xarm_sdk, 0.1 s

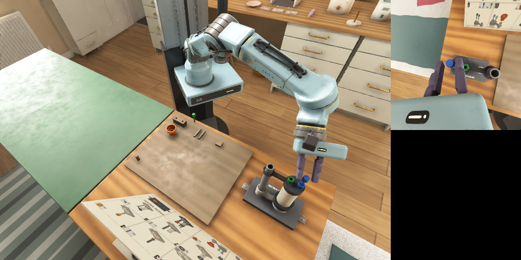R 828 16 225, 62 -41 -67, -55 -83 -1, 23. Camera 978 -270 701, -62 14 -77, 31 95 -8
arm.set_servo_cartesian([827.8, 16.4, 225.2, -179.1, -48.0, -34.4])
arm.set_gripper_position(272)

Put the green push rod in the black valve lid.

arm.set_servo_cartesian([810.4, 20.0, 233.6, -179.5, -48.0, -34.3])
